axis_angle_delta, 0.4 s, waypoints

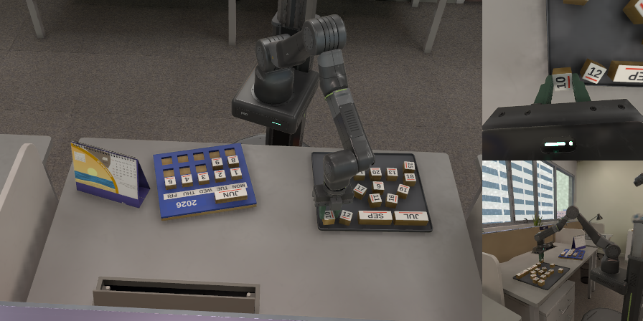R 555 367 51, 0 0 -100, -50 87 0, 32. Base. Camera 1607 509 1448, -61 -25 -75, -39 92 1

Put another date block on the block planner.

position: -0.6 -8.8 4.1; rotation: 0.07 -0.02 1.00 16.3; gripper: 0.0
base: 0.0 0.0 0.0
